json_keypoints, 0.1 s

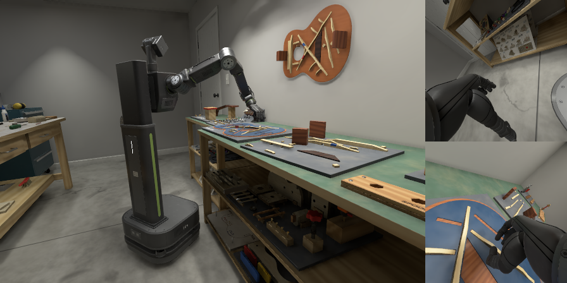R 366 -580 850, -1 -1 -100, -28 -96 1, 6, tips 15 26 90, 15 53 91, 5 36 62, -8 34 56, -18 33 50. L 129 289 435, 6 4 -100, -98 -21 -6, 81, tips 13 10 103, 18 -89 104, 3 -90 105, -11 -90 102, -24 -88 86. Base. Camera -910 -1096 1035, 80 55 -22, 56 -83 -5
{"right": {"points": [366.9, -579.3, 969.7, 369.7, -567.4, 849.6, 362.2, -592.8, 849.8], "thumb": [14.8, 25.6, 90.3], "index": [15.4, 53.0, 91.3], "middle": [5.3, 36.4, 62.0], "ring": [-8.4, 33.7, 55.6], "little": [-18.1, 32.6, 50.1]}, "left": {"points": [122.0, 284.0, 554.7, 79.7, 279.0, 431.7, 177.9, 299.7, 438.2], "thumb": [12.7, 10.4, 103.3], "index": [17.7, -89.1, 104.2], "middle": [3.4, -89.6, 105.2], "ring": [-10.5, -90.1, 102.1], "little": [-23.7, -87.9, 85.7]}, "base": [0.0, 0.0, 0.000]}

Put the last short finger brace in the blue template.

{"right": {"points": [365.9, -580.4, 969.5, 368.7, -568.5, 849.4, 361.3, -593.5, 849.6], "thumb": [14.9, 25.8, 90.3], "index": [15.3, 53.0, 91.3], "middle": [5.3, 36.4, 62.1], "ring": [-8.5, 33.0, 55.1], "little": [-18.0, 32.5, 50.2]}, "left": {"points": [121.1, 283.3, 555.3, 78.9, 278.4, 432.3, 177.2, 299.1, 438.9]}, "base": [25.5, 21.9, -0.065]}
